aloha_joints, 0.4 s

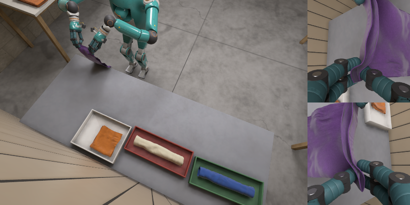R joints 96 49 -43 99 59 -75 56, 654 -43 261, 65 37 -66, 71 0 70, 0, tips 0 -9 146, 12 6 148, -12 5 148. L joints 91 49 -33 99 57 -80 49, 657 76 262, 65 -36 -67, -71 1 -70, 0, tips 0 7 147, 12 -5 148, -12 -5 148. Torso joints 412. Base. Camera 1178 762 1116, -38 -16 -91, -43 90 2
[1.581, 0.847, -0.582, 1.726, 1.000, -1.403, 0.861, 0.00, 0.000, 0.007, 0.147, 0.012, -0.005, 0.148, -0.012, -0.005, 0.148, 1.681, 0.861, -0.749, 1.721, 1.023, -1.317, 0.984, 0.00, 0.000, -0.009, 0.146, 0.012, 0.006, 0.148, -0.012, 0.005, 0.148, 0.412, 0.000, 0.000, 0.000]

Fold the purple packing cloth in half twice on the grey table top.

[1.583, 0.803, -0.599, 1.594, 0.977, -1.325, 0.778, 0.00, 0.000, -0.007, 0.140, 0.012, 0.006, 0.143, -0.012, 0.006, 0.143, 1.674, 0.815, -0.763, 1.591, 1.001, -1.239, 0.901, 0.00, 0.000, 0.005, 0.140, 0.012, -0.007, 0.143, -0.012, -0.005, 0.143, 0.412, 0.000, 0.000, 0.000]
